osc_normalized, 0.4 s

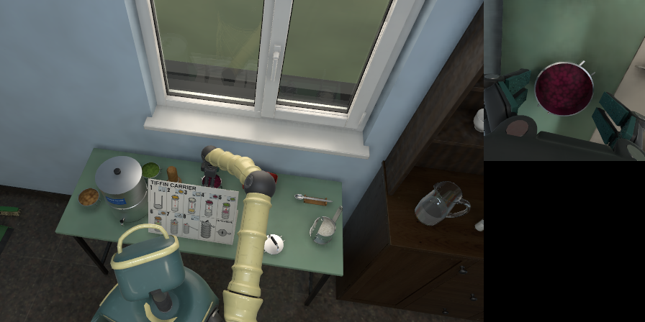R 766 249 60, 0 0 -100, -96 -29 0, 112. Base. Camera -123 -291 1735, 53 22 -82, 44 -90 4

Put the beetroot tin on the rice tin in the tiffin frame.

[-0.004, 0.005, -0.193, 0.000, 0.000, 0.000, -1.00, 0.000, 0.000, 0.000]
